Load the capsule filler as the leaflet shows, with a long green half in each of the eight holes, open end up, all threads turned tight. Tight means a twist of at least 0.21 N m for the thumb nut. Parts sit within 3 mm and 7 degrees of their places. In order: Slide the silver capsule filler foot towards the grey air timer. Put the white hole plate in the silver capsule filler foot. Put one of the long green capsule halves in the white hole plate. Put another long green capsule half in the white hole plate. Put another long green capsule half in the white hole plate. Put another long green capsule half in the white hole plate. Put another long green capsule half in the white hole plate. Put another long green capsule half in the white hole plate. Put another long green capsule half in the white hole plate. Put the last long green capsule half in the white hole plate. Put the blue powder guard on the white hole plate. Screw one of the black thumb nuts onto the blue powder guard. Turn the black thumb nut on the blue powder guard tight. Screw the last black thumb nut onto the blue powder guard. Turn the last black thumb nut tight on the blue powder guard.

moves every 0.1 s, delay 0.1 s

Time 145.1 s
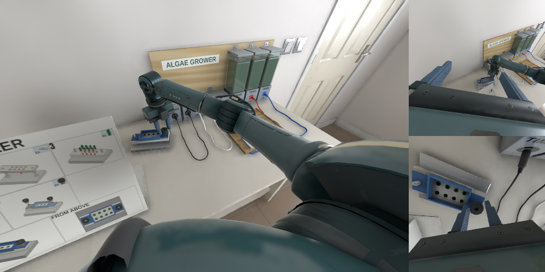C543 R458597365500600501558499581036e523553329 L421491299506535593595527484110e372526223 E474543

R500500500500445500500
R500500500500445500500
R500500500500444500500e500499501
R500500500500453500490
R500500500500491500500
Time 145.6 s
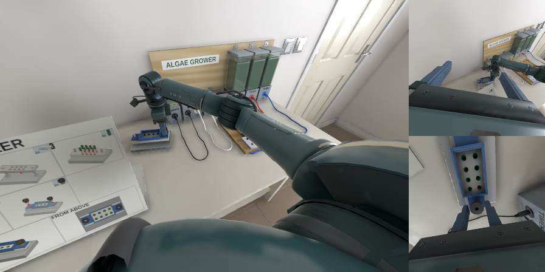C543 R458597366500600501461499592035e523551329 L421490299506535593595527484110e372526223 E474543

R500500500500532500500
R500500500500552500500
R500500500500556500500
R500500500500556500496
R500500500500556501500
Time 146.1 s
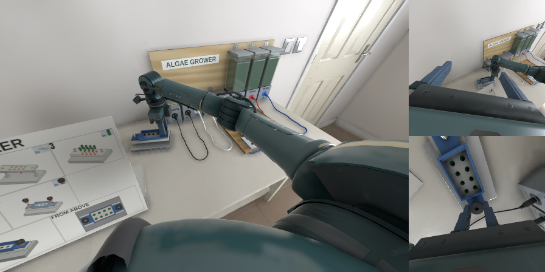C543 R458597365501600501526499597028e523553329 L421490299506535593595527484110e372526223 E474543

R500500500500555500500
R500500501500555500500e497506497
R500500501501555500500
R500500501501555500500
R500500501501555500500
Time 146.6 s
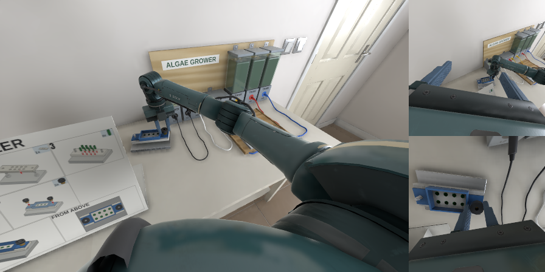C543 R458598365500600501596499527028e522556328 L421491299506535593595527484110e372526223 E474543

R501500501501556500500
R501500501501556500500
R501500501500555500500e497508496
R501500501500556500500
R501500501500555500500
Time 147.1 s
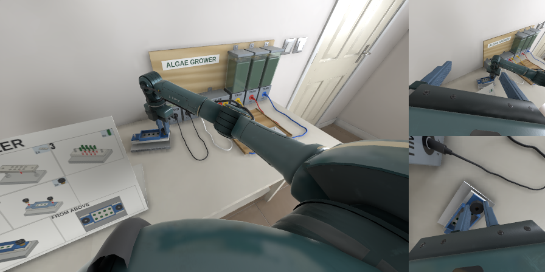C543 R458598365500600501572500430028e520559326 L421491299506535593595527484110e372526223 E474543

R501500501500556500500
R501500501500552499500
R502500500500532499500
R502500500500512500500
hold
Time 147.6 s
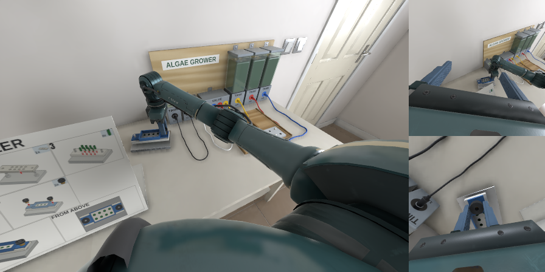C543 R458598365500600501499501400028e519560325 L421491299506535593595527484110e372526223 E474543

hold
R502500500500476499510
R502500500500453499508
R502500500500445500500
R502500500500444500500
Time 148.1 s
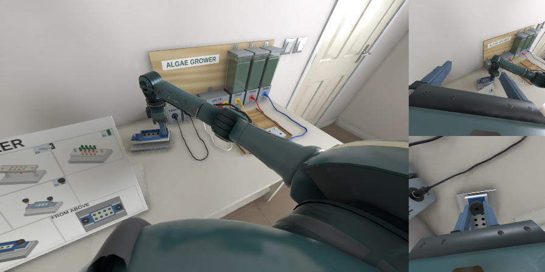C543 R458598365500600501541501409028e520559326 L421491299506535593595527484110e372526223 E474543

R501500501500443500500e502496502
R500500500500443500500
R499500499500444500500
R500499500500445500500
R500499501500446500500
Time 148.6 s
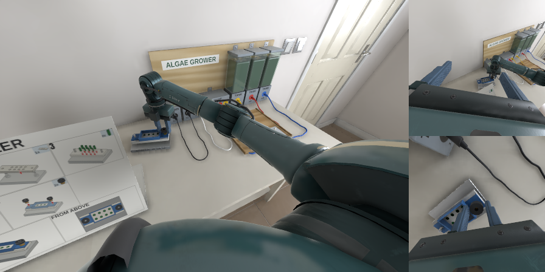C543 R458598365500600501600500491036e522556328 L421491299506535593595527484110e372526223 E474543

R500500500500445500500
R500500500500445500500
R500500500500444500500
R500500500500444500500e501499501
R500500500500445500500
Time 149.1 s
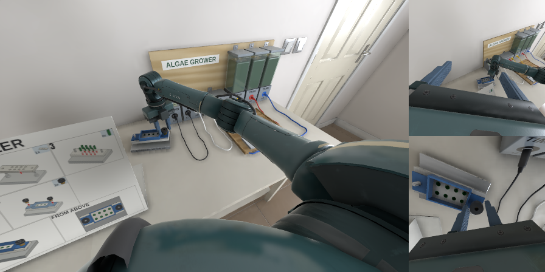C543 R458598366500600501558499581036e523553329 L421491299506535593595527484110e372526223 E474543

R500500500499445500500
R500500500499445500500
R500500500500445500500
R500500500500452500489
R500500500500491500500
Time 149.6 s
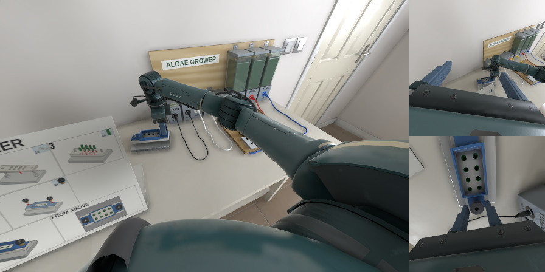C543 R458597366500600501460499592036e523551329 L421490299506535593595527484110e372526223 E474543

R500500500500533500500
R500500500500552500500
R500500500500555500500e499507497
R500500500500556500495
R500500500501555500500
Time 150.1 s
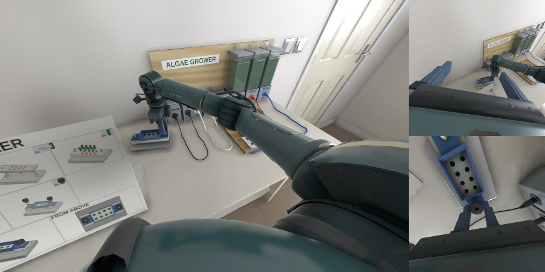C543 R458598365500600501525499597029e523553329 L421491299506535593595527484110e372526223 E474543

R500500500501556500500
R500500500501555500500
R500500501501555500500
R500500501500555500500
R500500501500556500500
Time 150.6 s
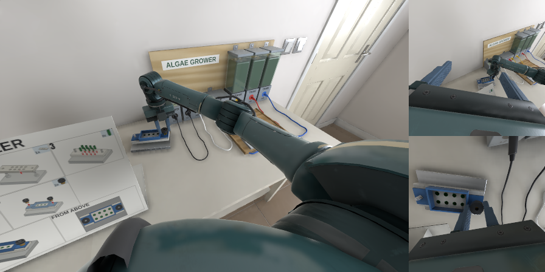C543 R458598365500600501596500527029e522555328 L421491299506535593595527484110e372526223 E474543

R501500501500556500500e497507497
R501500501500555500500
R501500501500555500500
R501500501500555500500
R501500501500555499500
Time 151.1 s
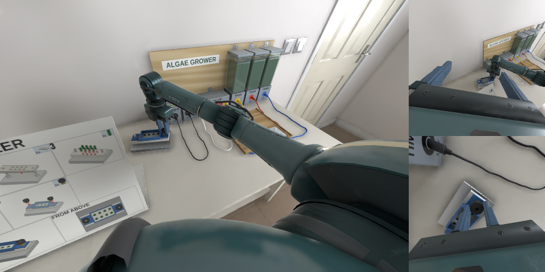C543 R458598365500600501572500430029e520559326 L421491299506535593595527484110e372526223 E474543

R501500501500556499500
R501500500500548500510
R501500500500509500507
R501500500500468499500
R500500500500449499500e500497501
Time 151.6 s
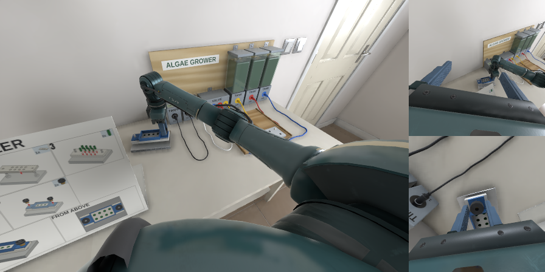C543 R458598365500600501523501403036e520559326 L421491299506535593595527484110e372526223 E474543

R500500500500445500500
R500500500500444500500
R500500500500445500500
R499500500499445500500
R500500500500444500500
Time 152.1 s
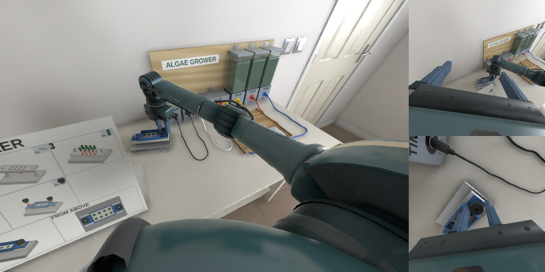C543 R458598365501600501595500469036e521556327 L421490299506535593595527484110e372526223 E474543

R500500500500444500500
R500500500499445500500
R500500500499445500500
R500500500500445500500
R500500500500445500500e501498501
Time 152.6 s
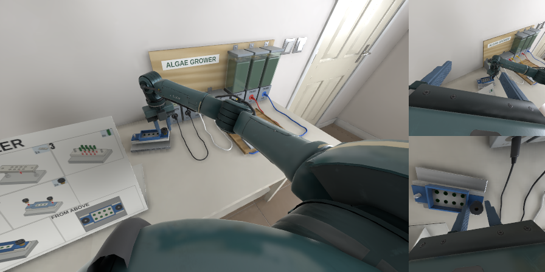C543 R458598366501600501574499567036e522553329 L421490299506535593595527484110e372526223 E474543

R500500500500445500500
R500500500500445500500
R500499500500445500500
R500500500499445500500
R500500500499452500490
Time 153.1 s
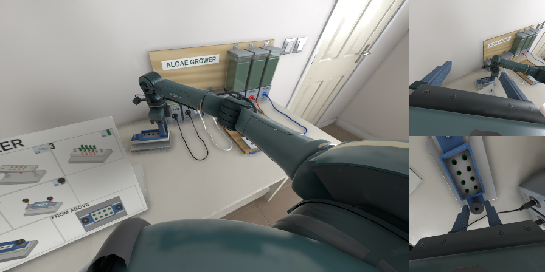C543 R458598366500600502480499598036e523551329 L421490299506535593595527484110e372526223 E474543

R500500500500491500500
R500500500500532500500
R500500500500551500500e497506498
R500500500500556500500
R500500500500556500495
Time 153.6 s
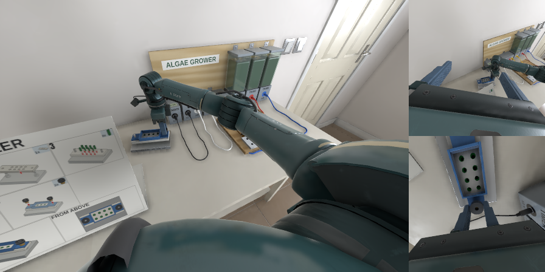C543 R458598365500600501505499600029e523553329 L421490299506535593595527484110e372526223 E474543

R500500500501555500500
R500500500501555500500
R500500501501556500500
R500500501501556500500
R500500501501555500500e497507497
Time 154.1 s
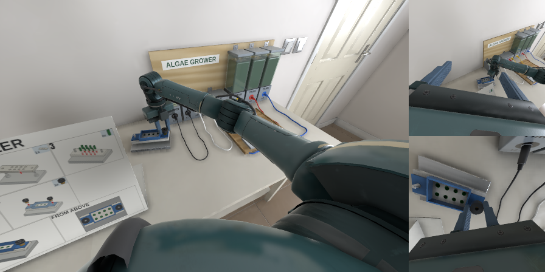C543 R458598365500600501589500546029e522555328 L421490299506535593595527484110e372526223 E474543

R500500501501555500500
R501500501501556500500
R501500501500555500500
R501500501500555500500
R501500501500556500500
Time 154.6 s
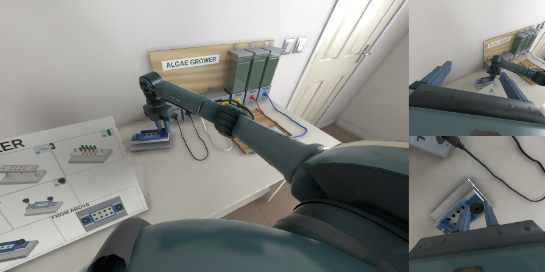C543 R458598365500600501585500447029e521558327 L421491299506535593595527484110e372526223 E474543

R501500501500555499500
R501500501500555499500e495507495
R501500500500552500500
R502500500500532500500
R502500500500511500500
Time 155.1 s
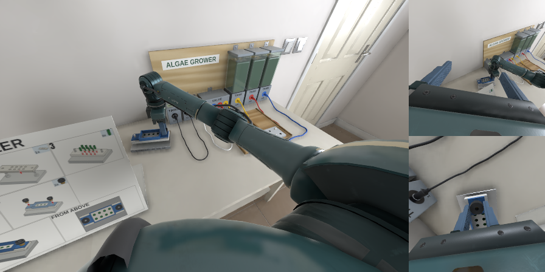C543 R458598365500600501503501400029e519561325 L421491299506535593595527484110e372526223 E474543

hold
R501500500500500499500
hold
hold
R502500500500476500510
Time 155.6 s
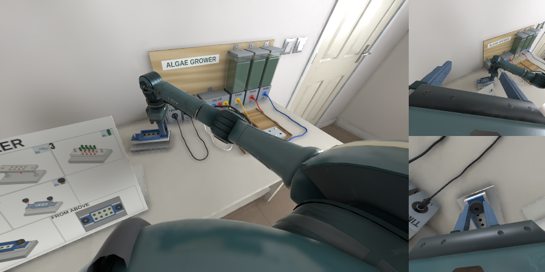C543 R458598365500600501498501400029e519561325 L421490299506535593595527484110e372526223 E474543

R502500500500453500507
R501500500500445500500
R499500500500444499500
R499500500500444500500
R500500500500445500500
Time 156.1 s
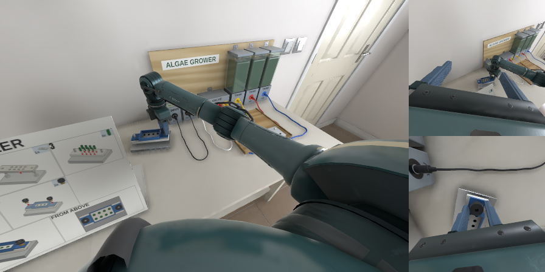C543 R458598366501600501575500434036e521557327 L421490299506535593595527484110e372526223 E474543

R500500500500445500500
R500499500500445500500
R500500500500445500500e501499501
R500500500500445500500
R500501499499444500500
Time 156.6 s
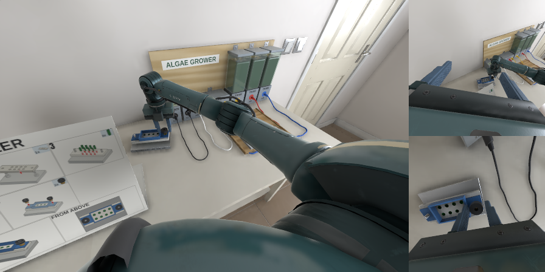C543 R458598366500600501595499531036e522555328 L421490299506535593595527484110e372526223 E474543

R500500500500445500500
R500499500500444500500
R500500500500444500500
R500500500500445500500
R500500500500446500500
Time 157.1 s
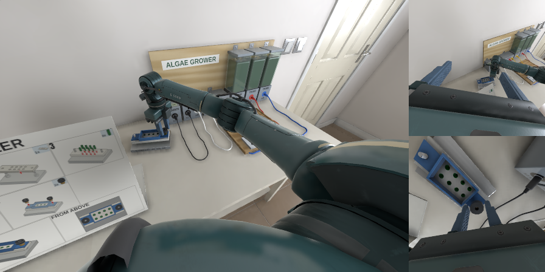C543 R458598365500600501520499598036e523552329 L421490299506535593595527484110e372526223 E474543

R500500500500445500500
R500500500499452500490
R500500500500490500500
R499500500500533500500e497505498
R499500500500552500500
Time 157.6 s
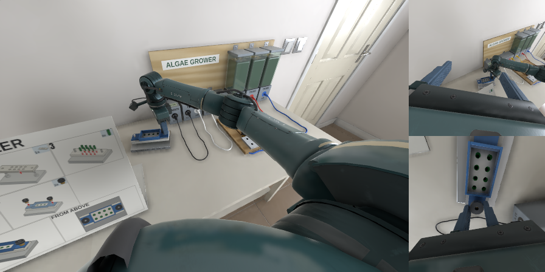C543 R458598366500600501464499593029e523552329 L421490299506535593595527484110e372526223 E474543

R499500500500556500500
R499500500500556500496
R500500500501556500500
R500500501501556500500
R500500501501555500500
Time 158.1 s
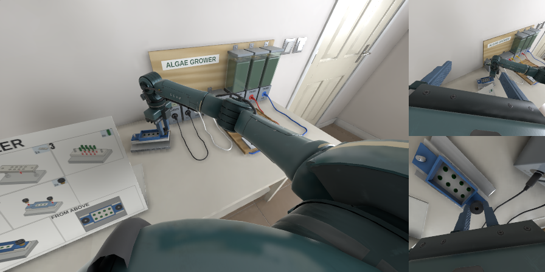C543 R458598365500600501562499578028e523554329 L421490299506535593595527484110e372526223 E474543

R500500501501556500500
R500500501501556500500e497507497
R500500501501555500500
R500500501501555500500
R501500501500555500500
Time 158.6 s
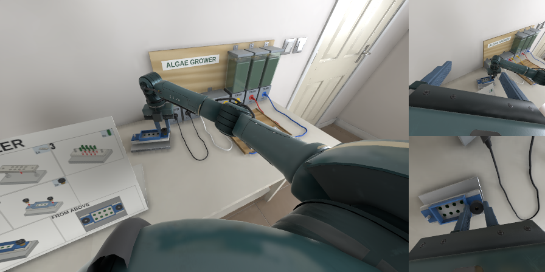C543 R458598365500600501599500486028e521557327 L421491299506535593595527484110e372526223 E474543

R501500501500556500490
R501500501500556500500
R501500501500555500500
R502500501500556500500
R502500501500548499510e496506496
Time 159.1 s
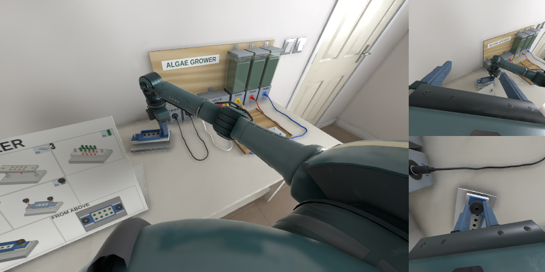C543 R458598365500600501538501407028e520559326 L421491299506535593595527484110e372526223 E474543

R502500501500510499508
R501500500500468500500
R500500500500448500500
R500500500500444500500
R500500500500445500500
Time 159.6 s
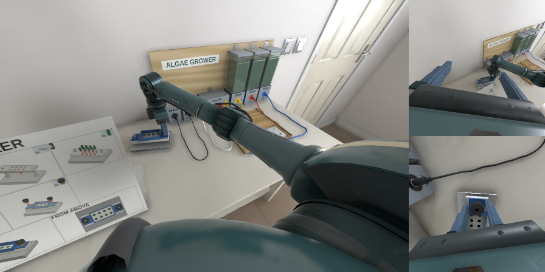C543 R458598366501600501560500420036e521558327 L421491299506535593595527484110e372526223 E474543

R500500499500445500500
R500500500500445500500
R500499500500445500500
R500500500499445500500e501497501
R499500500499451500486
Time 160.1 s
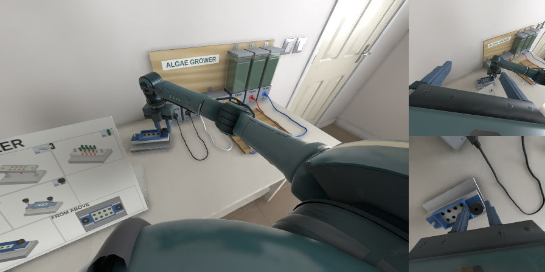C543 R458598366501600501599499511036e522555328 L421491299506535593595527484110e372526223 E474543

R499500500500488500500
R500500500501526500500
R501500500500544500500
R501500500500548500500
R501500500500548500500
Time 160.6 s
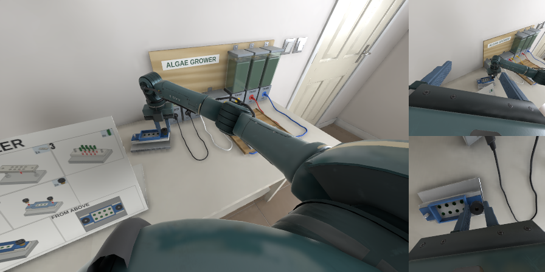C543 R458598365500600501600500494029e522556328 L421491299506535593595527484110e372526223 E474543

R501500500500548500490
R501500500500547500500e497507497
R501500500500544500500
R501500500500528500500
R501500500500511500500
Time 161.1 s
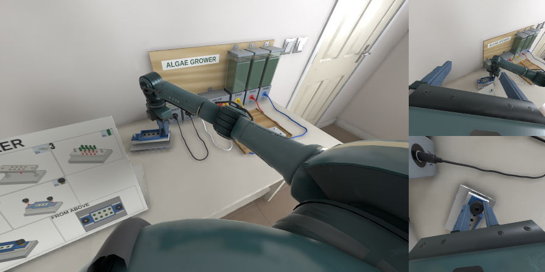C543 R458598365500600501563500423028e521558326 L421491299506535593595527484110e372526223 E474543

hold
hold
hold
hold
R501500500500501500515
hold
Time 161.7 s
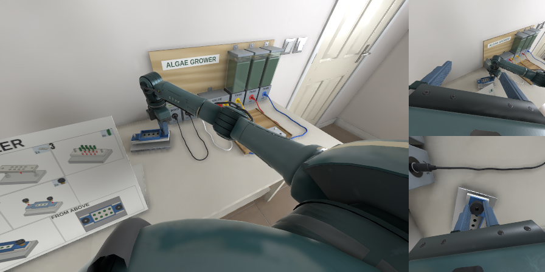C543 R458598365500600500560500420033e521558326 L421491299506535593595527484110e372526223 E474543

hold
hold
R500495500
R502488500
R509484501501496500497
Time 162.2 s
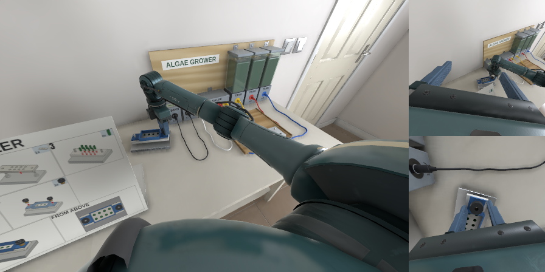C543 R458596365500600501559500420043e521558327 L421491299506535593595527484110e372526223 E474543

R520487502501490500500
R533491504500484500493e533498513
R543496504499480500500e548493515
R549498505500477500500e556487514
R552499504500476500500e556488509
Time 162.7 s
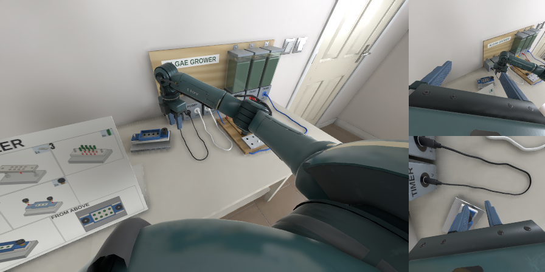C543 R477592367500600502581501442036e542555333 L421491299506535593595527484110e372526223 E474543

R552500504499477500505
R550501504499477500500
R551501504500476499504
R551501504500477499500
R551501505500477500500
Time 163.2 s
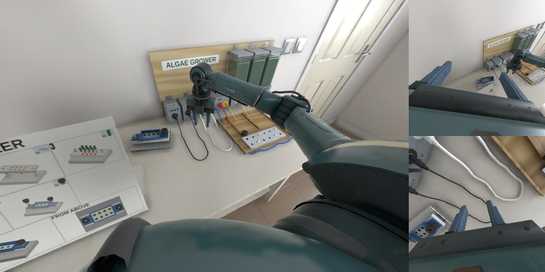C543 R506592369500600502598500483043e569553332 L421491299506535593595527484110e372527223 E474543

R550503505500476500500
R550504504500476500500
R551504504499477499500
R551504504499477499500
R551505505500476500500
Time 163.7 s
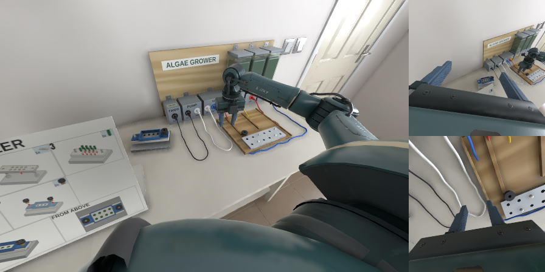C543 R534594371500600501596500527043e590551323 L421491299506535593595527484110e372527223 E474543

R545506504500478500500
R536507503500482500500
R524510502500488500500
R513513501
R505511500
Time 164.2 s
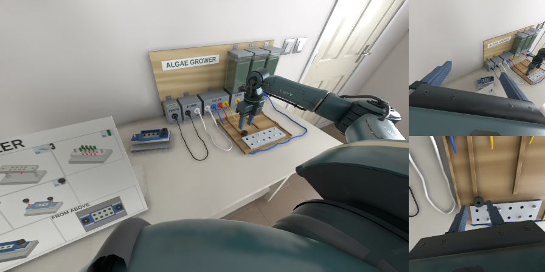C543 R550599372499600501585500552043e601549316 L421491299506535593595527484110e372526223 E474543

R501506500
hold
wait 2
R499500500500499500500
hold
hold
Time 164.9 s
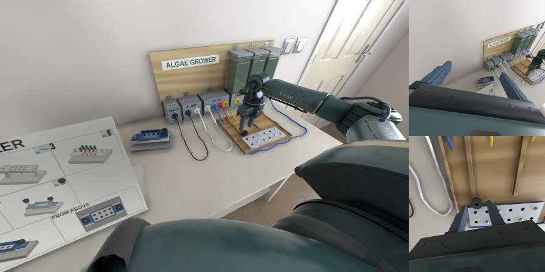C543 R551601372499600501585500553043e601549316 L421491299506535593595527484110e372526223 E474543

hold
R501504499500505500500
R501509498500509500496
R501512497500510499500
R501512498500510499496
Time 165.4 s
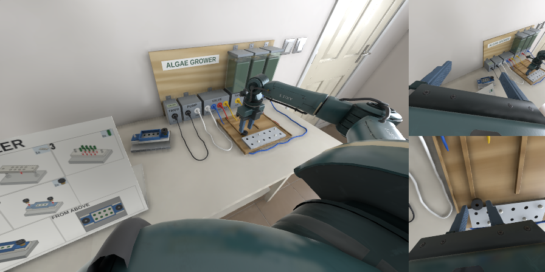C543 R551604371500600501590500543039e601550315 L421491299506535593595527484110e372526223 E474543

R500512499500506500500
R500511499
R500506499
R500502500
hold
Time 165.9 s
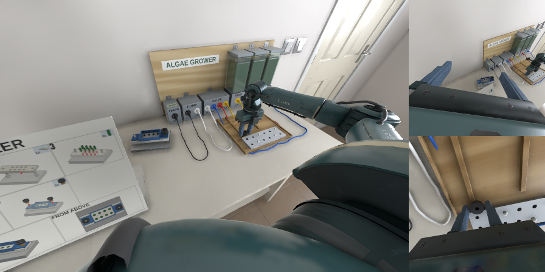C543 R551608371500600501592499539037e601551315 L421491299506535593595527484110e372526223 E474543

R500500500500500500495
hold
R500500500500500500495
R500500500500500500495
hold
R500500500500500500495
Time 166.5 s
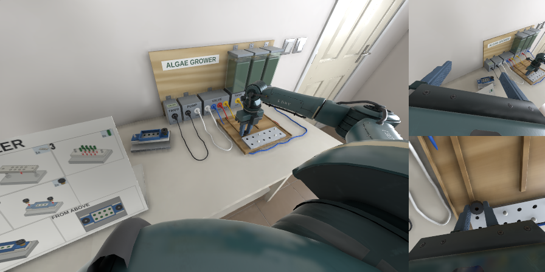C543 R551608371500600501592500539028e601551315 L421491299506535593595527484110e372526223 E474543

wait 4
R500492500
R500484500
R500478501
R501475500
R503473500500501500500
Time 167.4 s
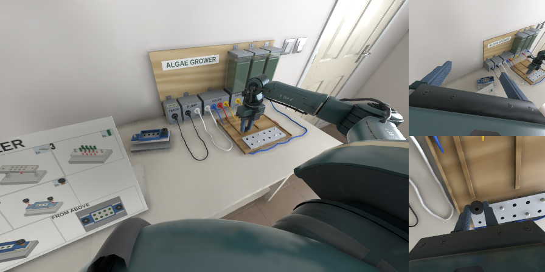C543 R551599371500600501592500539028e601549315 L421491299506535593595527484110e372526223 E474543

R506472501
R513470501499503500500
R521468501500506500500
R525469500500507500500
R525471500500506500500
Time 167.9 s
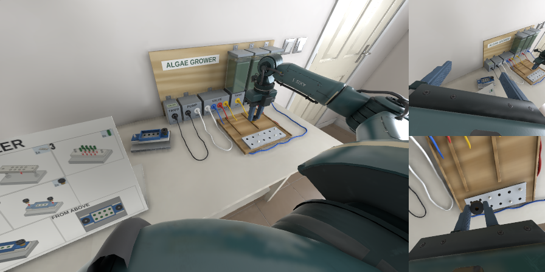C543 R560583371500600501595500531028e605544313 L421491299506535593595527484110e372526223 E474543

R519479500500505499500
R512487500500503500500
R506494500
hold
hold
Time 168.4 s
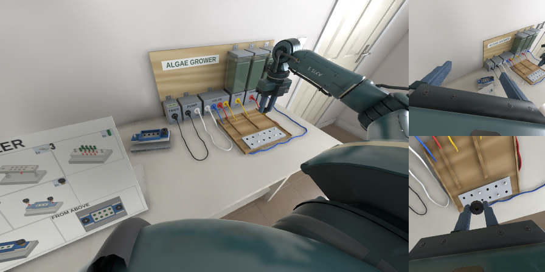C543 R566576371500600501596500527028e607542311 L421491299506535593595527484110e372526223 E474543

hold
R500500500
B500500501
B500501505
B500502514
B500503525
B500504536
B500505545
